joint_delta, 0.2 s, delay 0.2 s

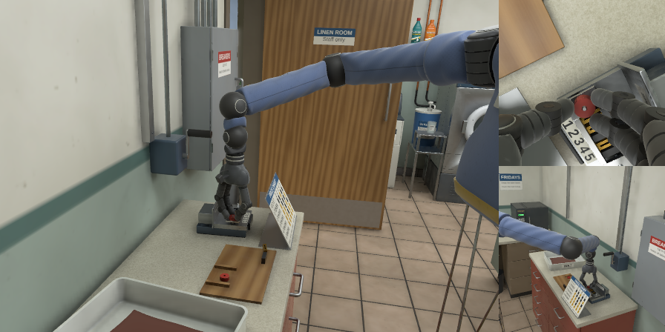R joints 75 64 -91 98 -76 -9 165, 697 -503 86, 0 0 -100, 75 -66 0, 17, tips 0 -20 176, 15 19 178, -15 20 178. Torso joints 901. Camera 676 745 650, -2 -95 -30, -100 1 3

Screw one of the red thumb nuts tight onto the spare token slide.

R527505473508507509113506t500496500i500503500m500503500 T501
